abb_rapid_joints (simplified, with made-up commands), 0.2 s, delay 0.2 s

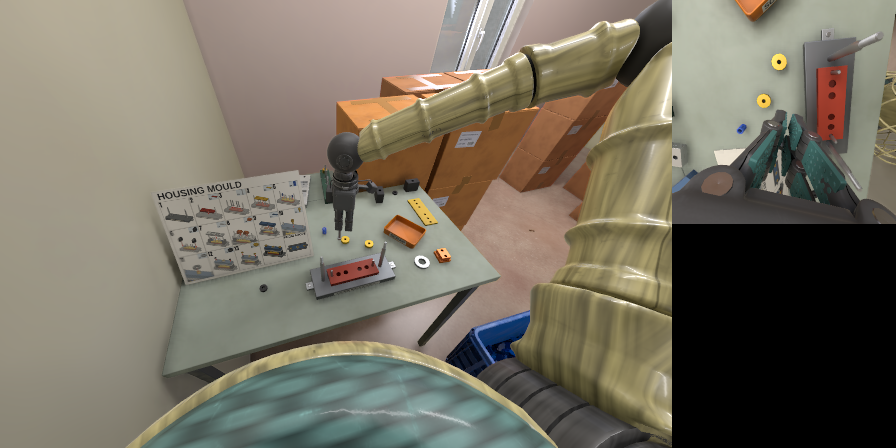R joints 133 40 46 127 110 63 -2, 577 -147 141, 0 0 -100, -95 33 0, 6. Torso joints 574. Base. Head -13 46. Camera 128 -19 624, 68 -16 -72, -23 -97 0
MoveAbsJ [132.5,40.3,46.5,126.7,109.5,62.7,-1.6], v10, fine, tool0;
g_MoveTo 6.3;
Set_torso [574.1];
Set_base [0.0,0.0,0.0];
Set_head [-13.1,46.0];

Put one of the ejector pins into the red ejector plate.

MoveAbsJ [133.0,40.6,47.9,135.1,106.7,61.5,-7.4], v200, fine, tool0;
g_MoveTo 0.0;
